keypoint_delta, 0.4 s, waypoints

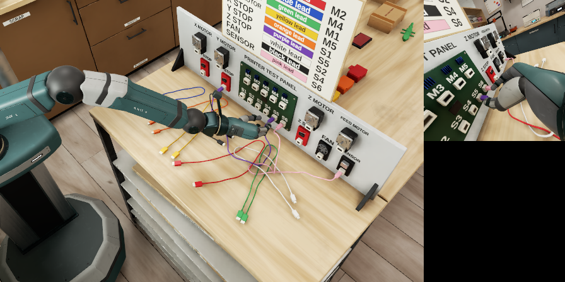R 156 911 796, 65 39 65, 70 3 -71, 13, tips 15 27 124, 15 66 125, 6 43 74. Base. Camera 1009, -1 78 62, 100 1 0

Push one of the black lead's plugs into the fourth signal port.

R447441513466561480479550483t500499500i500501500m500500500 B500500500
